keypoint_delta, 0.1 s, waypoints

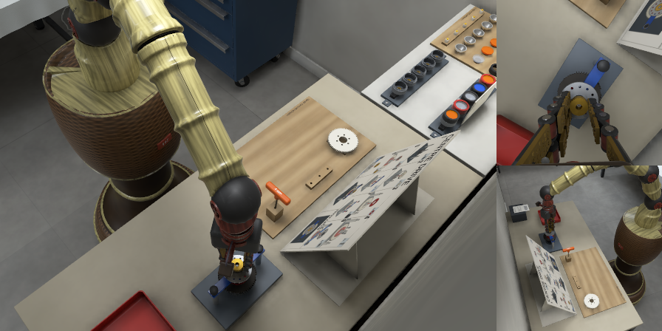R -12 904 359, 0 100 0, 98 0 -17, 25. Base. Camera 1039, 1 83 56, 100 -1 0

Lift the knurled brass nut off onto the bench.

R501499500525500487473500516 B500499500
